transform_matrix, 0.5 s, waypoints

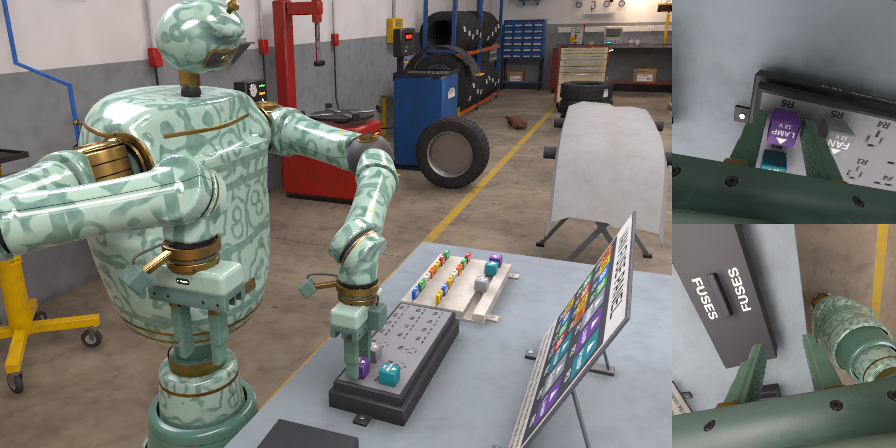R 355 -383 222, -1 0 -100, -100 -7 1, 40. L 446 -110 70, 0 0 -100, -1 100 0, 37. Base. Camera 819 -911 618, -43 84 -32, 90 45 -3
right matrix: 0.065 -0.998 -0.008 0.355 -0.998 -0.065 0.003 -0.383 -0.004 0.008 -1.000 0.222; gripper: 0.040
left matrix: -1.000 -0.007 -0.005 0.446 -0.007 1.000 -0.003 -0.110 0.005 -0.003 -1.000 0.070; gripper: 0.037
base: 0.000 0.000 0.000

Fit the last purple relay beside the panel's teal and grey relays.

right matrix: 0.065 -0.998 -0.008 0.355 -0.998 -0.065 0.003 -0.383 -0.003 0.008 -1.000 0.222
left matrix: -1.000 0.028 -0.007 0.450 0.028 1.000 -0.002 -0.091 0.007 -0.002 -1.000 0.105
